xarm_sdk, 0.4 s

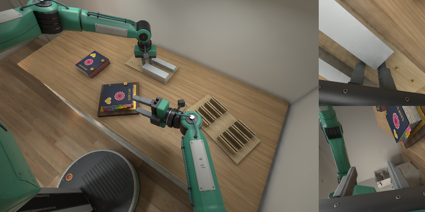R 476 -73 170, -32 94 -9, -12 -14 -98, 60. L 729 164 25, 0 0 -100, -66 75 0, 24. Base. Camera 344 -337 659, 33 36 -87, 70 -71 -3
right.set_servo_cartesian([476.3, -73.2, 169.6, -95.4, 9.0, 18.0])
right.set_gripper_position(460)
left.set_servo_cartesian([728.8, 163.8, 25.3, 179.9, -0.3, -138.8])
left.set_gripper_position(185)
base.move(0.0, 0.0, 0.0)

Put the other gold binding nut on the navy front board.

right.set_servo_cartesian([476.1, -73.2, 169.7, -95.4, 9.0, 18.0])
left.set_servo_cartesian([729.1, 163.1, 21.0, 180.0, -0.2, -138.8])
base.move(0.0, 0.1, 0.0)
